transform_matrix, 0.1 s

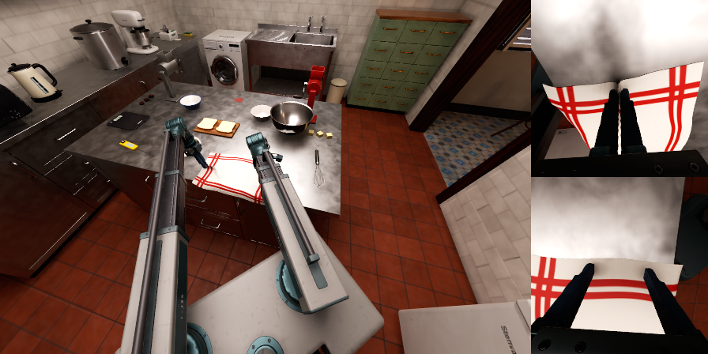R 474 -308 15, -17 -16 -97, -68 73 0, 71. L 726 -71 18, -21 -20 -96, 68 -73 0, 3. Camera 26 -37 702, 54 -31 -78, -49 -87 0
right matrix: -0.712 -0.681 -0.171 0.474 -0.662 0.732 -0.158 -0.308 0.233 0.001 -0.973 0.015; gripper: 0.071
left matrix: 0.700 0.682 -0.210 0.726 0.653 -0.731 -0.197 -0.071 -0.288 0.001 -0.958 0.018; gripper: 0.003

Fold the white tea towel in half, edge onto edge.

right matrix: -0.712 -0.681 -0.172 0.474 -0.663 0.732 -0.158 -0.308 0.233 0.001 -0.972 0.014; gripper: 0.061
left matrix: 0.700 0.683 -0.211 0.726 0.654 -0.731 -0.196 -0.071 -0.288 0.000 -0.958 0.018; gripper: 0.000
